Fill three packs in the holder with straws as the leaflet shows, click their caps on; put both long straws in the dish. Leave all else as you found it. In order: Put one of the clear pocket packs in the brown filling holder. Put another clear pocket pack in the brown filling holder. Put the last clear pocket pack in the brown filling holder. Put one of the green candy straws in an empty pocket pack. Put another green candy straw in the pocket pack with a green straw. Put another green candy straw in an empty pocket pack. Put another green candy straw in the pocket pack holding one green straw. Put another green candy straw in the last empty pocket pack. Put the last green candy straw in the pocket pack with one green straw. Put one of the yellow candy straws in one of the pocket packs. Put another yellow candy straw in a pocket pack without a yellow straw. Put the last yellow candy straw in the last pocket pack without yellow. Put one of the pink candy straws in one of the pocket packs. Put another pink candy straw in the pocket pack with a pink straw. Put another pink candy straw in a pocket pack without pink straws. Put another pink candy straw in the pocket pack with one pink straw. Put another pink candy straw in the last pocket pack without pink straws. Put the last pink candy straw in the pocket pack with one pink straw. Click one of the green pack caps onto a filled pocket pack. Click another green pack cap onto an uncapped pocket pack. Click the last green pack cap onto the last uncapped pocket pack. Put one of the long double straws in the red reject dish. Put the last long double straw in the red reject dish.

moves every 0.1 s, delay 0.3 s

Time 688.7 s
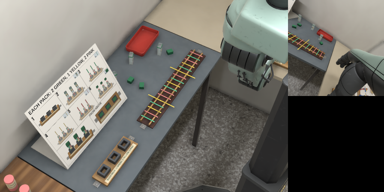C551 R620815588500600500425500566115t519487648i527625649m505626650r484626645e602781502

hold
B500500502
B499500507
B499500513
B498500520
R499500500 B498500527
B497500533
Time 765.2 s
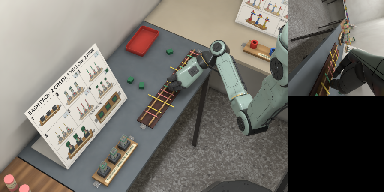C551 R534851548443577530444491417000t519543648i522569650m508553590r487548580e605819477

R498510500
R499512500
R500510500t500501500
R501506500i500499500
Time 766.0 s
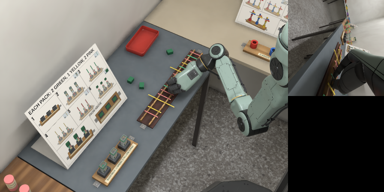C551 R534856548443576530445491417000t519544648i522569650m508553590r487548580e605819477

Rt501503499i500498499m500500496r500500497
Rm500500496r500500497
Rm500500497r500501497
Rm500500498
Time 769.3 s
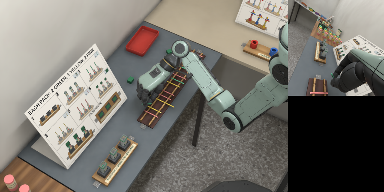C551 R505837512484597482417477450000t519547648i522567649m508553583r486549573e591817480

R476492474487506491500
R476492474487507490500
R476493473486507490500
R476493473486506491500
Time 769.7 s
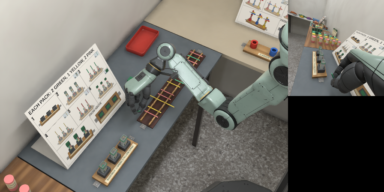C551 R494833500497593464409482462000t519546648i522567650m508552583r486549573e583814482

R476494473487506491500
R476495474487506490500
R476495474487506490500
R478495475488506491500
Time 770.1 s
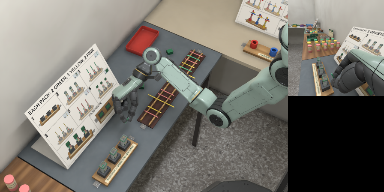C551 R484830487507583445404490474000t519546648i522567650m508552583r486549573e576812482

R480495478489506493500t500502500
R486496484492504495500
R492498490495503497500
Ri501497499
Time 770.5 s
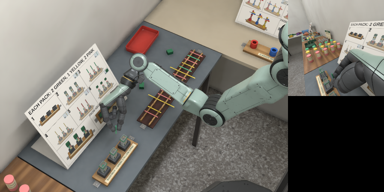C551 R474827475513570430402501483000t519546648i522567650m508552583r486549573e569809482

R499500499
R500500500500500500500t500503499
hold
R500500499
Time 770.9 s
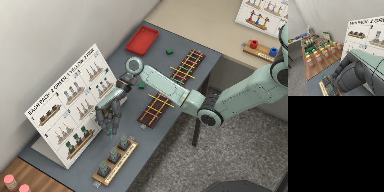C551 R471826471514564425401505486000t518546648i522566650m508552583r486549573e567808481

R501500494
R502501488
R504504481500500499500
R505506477
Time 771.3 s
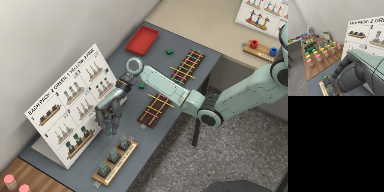C551 R471826470514564425401505486000t518547648i523566650m508552583r486549573e567808481

R503510483
R501514492
R500516498
R500516500
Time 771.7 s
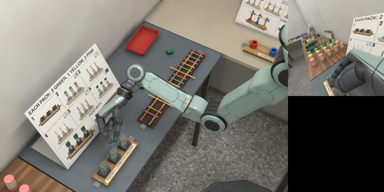C551 R472828462515564425401506486000t518547648i523566650m508552583r486549573e569810477

R500514500
R500511500t501502500i500498500
R500507500t500501500i500499500
R500503499t500499500i500500499
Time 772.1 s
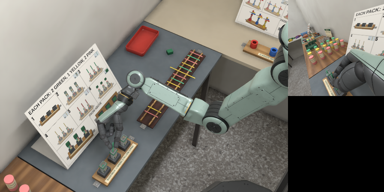C551 R472836461515564425401506486000t518547648i523566650m508552583r486549573e571811475

Ri500501500
R500500501t500499500
Rt500499500i500502500
Rt500497500i500502500
